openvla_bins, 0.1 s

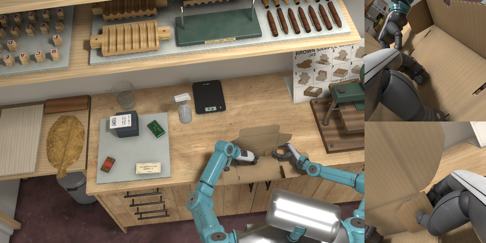R 457 152 1799, -88 12 45, 15 -84 51, 1, tips 16 43 120, 20 58 123, 5 59 123. L 319 210 1804, 11 45 89, -99 12 6, 60, tips 13 -8 124, 21 -83 124, 4 -83 125. Base. Camera 1676, -8 -53 -84

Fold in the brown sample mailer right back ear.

128 128 128 128 128 128 0 128 128 128 128 128 128 128 128 128 128 128 128 128 128 128 156 128 128 128 128 128 128 128 128 128 128 128 128
